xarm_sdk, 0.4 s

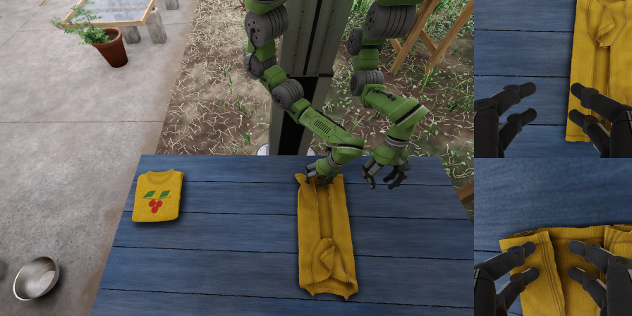R 407 24 829, -2 -28 -96, 6 96 -28, 37, tips 18 -28 146, 18 26 146, -18 26 146, -18 -26 146. L 506 196 1001, 37 0 -93, 0 -100 0, 40, tips 19 28 146, 18 -28 147, -18 -28 146, -18 28 146. Base. Camera 905 -229 1750, -55 -8 -83, -5 100 -6
right.set_servo_cartesian([406.6, 24.5, 829.0, -163.7, -0.1, 176.1])
right.set_gripper_position(251)
right.move_thumb(18.3, -27.5, 146.4)
right.move_index(18.4, 25.7, 146.1)
right.move_middle(-18.4, 26.2, 146.2)
right.move_ring(-18.4, -25.7, 146.0)
left.set_servo_cartesian([506.5, 195.6, 1000.7, -179.8, -21.9, -0.2])
left.set_gripper_position(272)
left.move_thumb(18.8, 28.2, 146.5)
left.move_index(18.4, -28.1, 146.5)
left.move_middle(-18.4, -28.4, 146.2)
left.move_ring(-18.4, 28.4, 146.1)
base.move(0.0, 0.0, 0.0)

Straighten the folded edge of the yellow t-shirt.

right.set_servo_cartesian([406.5, 31.1, 828.6, -165.4, 0.1, 176.2])
right.set_gripper_position(268)
right.move_thumb(18.3, -28.0, 146.4)
right.move_index(18.4, 27.9, 146.2)
right.move_middle(-18.4, 27.9, 146.2)
right.move_ring(-18.4, -27.8, 146.1)
left.set_servo_cartesian([506.4, 195.5, 1000.7, -179.8, -21.9, -0.2])
left.set_gripper_position(273)
left.move_thumb(18.8, 28.7, 146.4)
left.move_index(18.4, -28.6, 146.3)
left.move_middle(-18.4, -28.7, 146.1)
left.move_ring(-18.4, 28.7, 146.0)
base.move(-0.1, 0.0, 0.0)
